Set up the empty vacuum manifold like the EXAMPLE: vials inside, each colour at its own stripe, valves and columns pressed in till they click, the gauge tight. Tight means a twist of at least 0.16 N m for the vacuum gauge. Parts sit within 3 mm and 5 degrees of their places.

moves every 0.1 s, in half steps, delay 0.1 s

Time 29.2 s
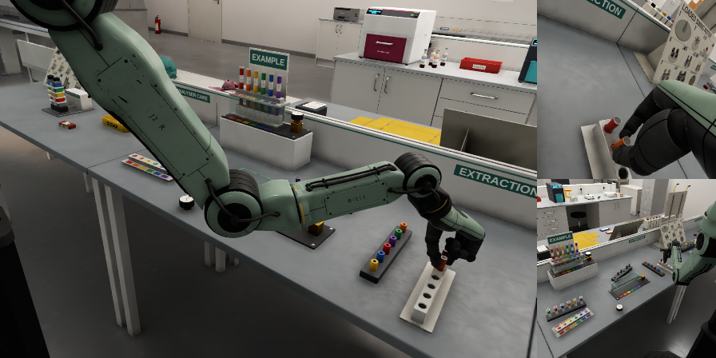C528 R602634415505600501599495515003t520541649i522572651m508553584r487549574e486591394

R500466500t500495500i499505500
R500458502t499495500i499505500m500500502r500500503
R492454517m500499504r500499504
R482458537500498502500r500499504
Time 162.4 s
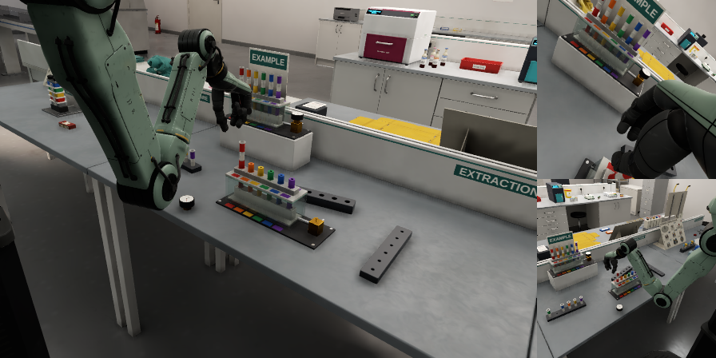C528 R472592508504600503560495580027t519533648i530579650m508579649r487548579e440596420

R427518577
R429522575500500502500
R429524575
R427528577500498502500
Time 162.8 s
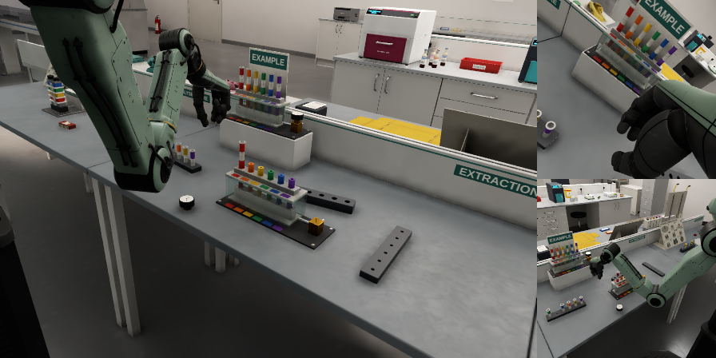C528 R456596525503600501560497580027t519533648i530579650m508579649r487548580e434592430

R429532575
R431536573502500502500
R432540572502500502500
R434546570502498502500
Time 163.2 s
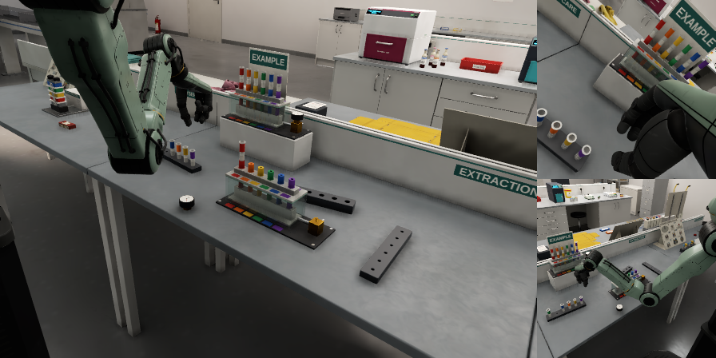C528 R440603542502600500560499580027t519533648i530579650m508579649r487548580e428587440

R442554563502498502500
R450558553502500502500
R466558538
R481554523
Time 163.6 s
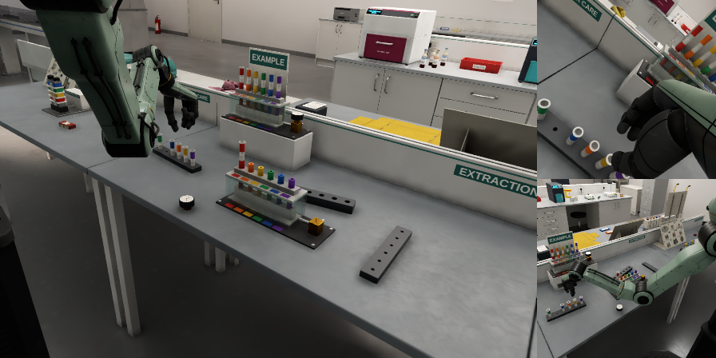C528 R427614556501600499559500580027t519533648i530579650m508579649r487548580e423581448

R494544507
R500530500
R502516498
hold
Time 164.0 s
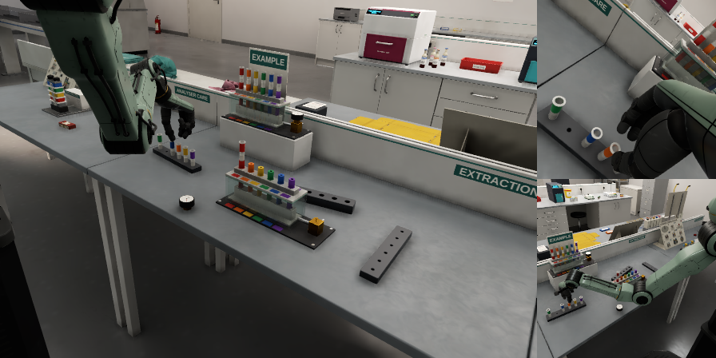C528 R424624559501600500559500580027t519533648i530579650m508579649r487548580e421581448

hold
hold
R502508498500500502500
R501518496
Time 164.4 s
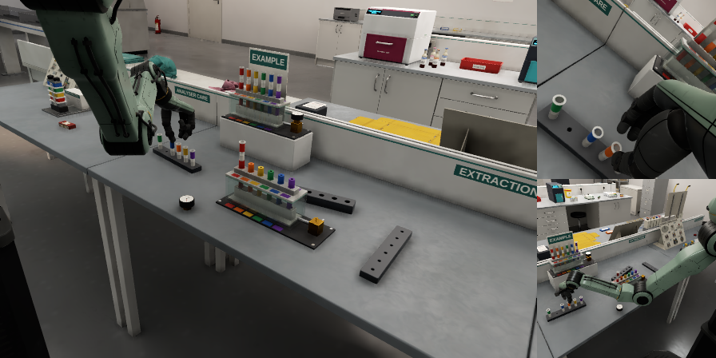C528 R424625559500600500559500581027t519533648i530579650m508579649r487548580e422581448

R500532498
R500540500t500501500i500499500
R500532500t500504500i500496500m500496500
R500518500i500496500
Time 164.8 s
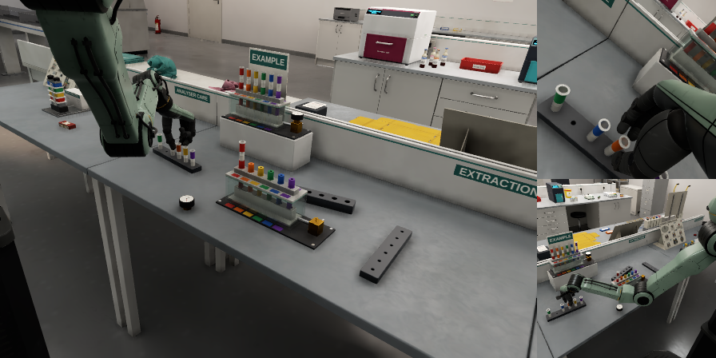C528 R424632559500600500559501580026t519534648i530578650m508579649r487548580e422582447

Rt500503500i500495500m500496500
Rt500503500i500495500m500496500
Rt500503500i500495500m500496500
Rt500503500i500495500m500496500
